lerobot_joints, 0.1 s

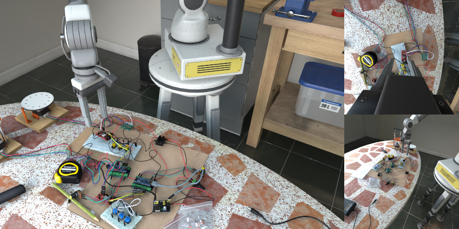R joints 5 58 64 110 -63 58 142, 369 299 100, 0 1 -100, -80 -61 -1, 44. Torso joints 264. Camera 313 984 625, -18 -77 -62, -97 22 1
{"j1.pos": 5.4, "j2.pos": 57.5, "j3.pos": 64.1, "j4.pos": 109.8, "j5.pos": -63.4, "j6.pos": 57.6, "j7.pos": 141.6, "grip.pos": 55, "t1.pos": 263.7}

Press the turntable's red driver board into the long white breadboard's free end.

{"j1.pos": 3.8, "j2.pos": 57.2, "j3.pos": 61.0, "j4.pos": 112.3, "j5.pos": -66.8, "j6.pos": 53.9, "j7.pos": 153.4, "grip.pos": 46, "t1.pos": 262.8}
